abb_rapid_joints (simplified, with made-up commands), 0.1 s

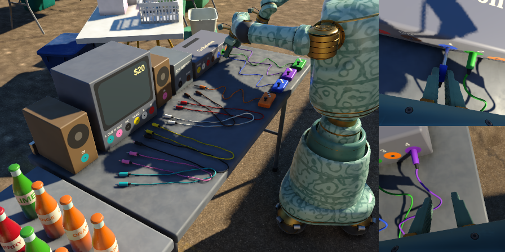R joints 118 47 -119 110 -128 70 -130, 567 -233 79, 38 1 -93, 1 -100 0, 32. L joints 98 -4 -99 61 95 -85 95, 627 -59 51, 36 -1 -93, 1 -100 2, 11. Torso joints 230. Base. Camera -146 1423 804, 46 -66 -59, -84 -55 -4
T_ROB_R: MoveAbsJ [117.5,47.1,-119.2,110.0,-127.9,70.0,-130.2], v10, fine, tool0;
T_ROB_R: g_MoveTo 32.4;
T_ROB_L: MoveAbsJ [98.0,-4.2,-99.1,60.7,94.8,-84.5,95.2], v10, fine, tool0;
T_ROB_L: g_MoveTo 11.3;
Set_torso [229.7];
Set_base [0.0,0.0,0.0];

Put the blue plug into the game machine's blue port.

T_ROB_L: MoveAbsJ [97.3,-5.6,-98.3,56.2,94.3,-83.4,91.7], v200, fine, tool0;
T_ROB_L: g_MoveTo 0.0;
Set_base [0.2,0.0,0.0];
